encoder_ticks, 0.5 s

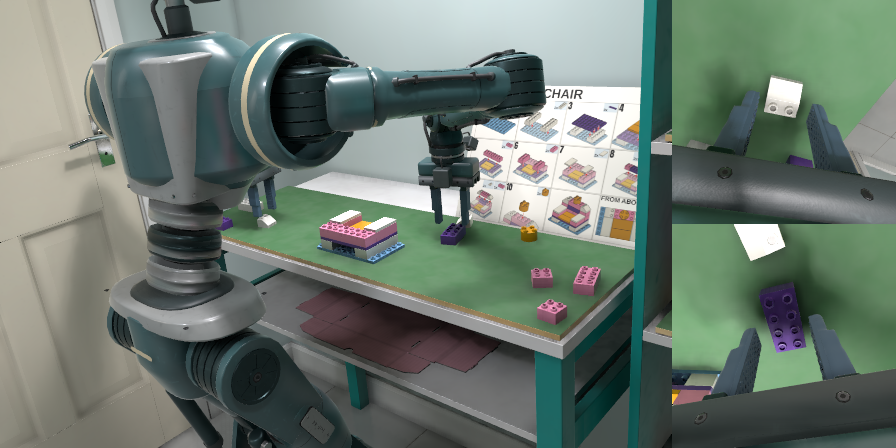R joints 85 33 -105 93 -95 73 45, 476 -146 58, 0 -1 -100, 26 -96 0, 45. L joints 97 68 -124 123 -103 66 -21, 346 292 56, 0 0 -100, -98 -20 0, 44. Torso joints 409. Base. Camera -535 -880 531, 64 68 -35, 69 -71 -12
3016,2429,859,3102,966,2883,2561,45,3157,2820,638,3448,876,2801,1808,44,409,0,0,2048

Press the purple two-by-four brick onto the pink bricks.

3010,2428,856,3099,960,2877,2559,45,3157,2820,638,3448,876,2800,1808,44,409,0,0,2048
